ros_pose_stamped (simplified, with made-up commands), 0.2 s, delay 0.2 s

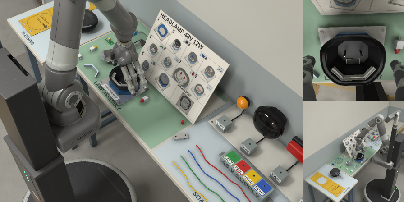R 402 88 74, -3 0 -100, -15 -99 1, 152, tips 0 -93 175, 30 125 157, 0 91 178, -30 122 159. Camera -305 -864 1322, 43 47 -77, 75 -66 1
pose: {position: {x: 0.4016, y: 0.0885, z: 0.0737}, orientation: {x: 0.997, y: -0.074, z: -0.016, w: 0.003}}
gripper: {position: 0.1523}
thumb: {thumb_x: 0.0000, thumb_y: -0.0928, thumb_z: 0.1755}
index: {index_x: 0.0303, index_y: 0.1250, index_z: 0.1567}
middle: {middle_x: 0.0000, middle_y: 0.0908, middle_z: 0.1780}
ring: {ring_x: -0.0303, ring_y: 0.1223, ring_z: 0.1592}

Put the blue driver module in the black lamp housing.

pose: {position: {x: 0.4015, y: 0.0885, z: 0.1095}, orientation: {x: 0.997, y: -0.074, z: -0.016, w: 0.003}}
thumb: {thumb_x: 0.0000, thumb_y: -0.0919, thumb_z: 0.1756}
index: {index_x: 0.0303, index_y: 0.1243, index_z: 0.1565}
middle: {middle_x: 0.0000, middle_y: 0.0907, middle_z: 0.1778}
ring: {ring_x: -0.0303, ring_y: 0.1251, ring_z: 0.1564}
